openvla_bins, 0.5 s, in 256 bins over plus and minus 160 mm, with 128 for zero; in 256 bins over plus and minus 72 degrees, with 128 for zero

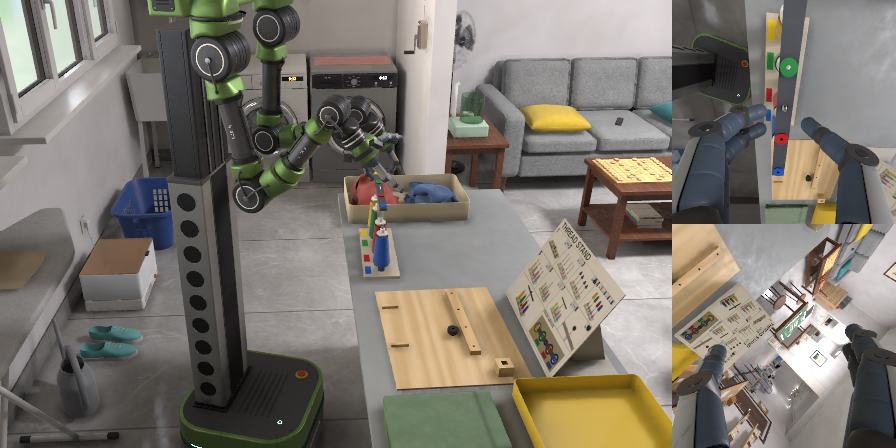R 164 -162 1747, 75 24 61, -2 -92 39, 126, tips 0 -75 146, 12 74 147, -12 74 147. L 146 -163 2177, 3 89 45, 100 -3 0, 38, tips 0 28 145, 12 -27 147, -12 -27 147. Base. Camera 1932, 0 -89 -45

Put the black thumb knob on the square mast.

128 127 129 128 128 128 255 128 128 128 128 128 128 128 128 128 128 127 129 128 128 128 76 128 128 128 128 128 128 128 128 128 129 125 128
